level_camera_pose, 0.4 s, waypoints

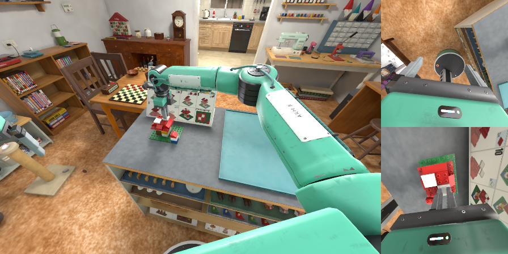R -128 444 561, 0 100 0, 24 1 97, 11. L -447 297 187, 0 100 -1, 81 0 58, 110. Base. Camera 561, 0 68 73, 100 0 0
R468611390500600500524501597011 L388574297500600499581500558110 B500500500

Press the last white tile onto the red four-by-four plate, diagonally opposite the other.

R475600387 L388574296500600499581500558110
